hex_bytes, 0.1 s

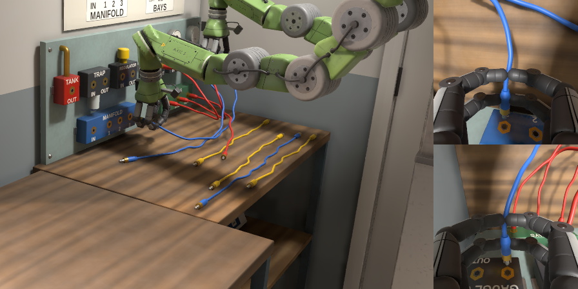R 26 411 2013, 2 100 -1, -45 0 -89, 0, tips 18 -8 129, 18 7 129, -18 11 128, -18 -12 128. L -136 537 1693, 7 98 20, -45 21 -87, 0, tips 19 9 131, 18 -6 130, -18 -12 129, -18 11 129. Base. Camera 589, 3 32 95, 100 -9 0

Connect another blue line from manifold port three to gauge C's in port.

7D080D8058037ED82CFFF8008008008008008008008008008008008007D18008017F48067F0FFF800800800800800800800800800800800800800800800
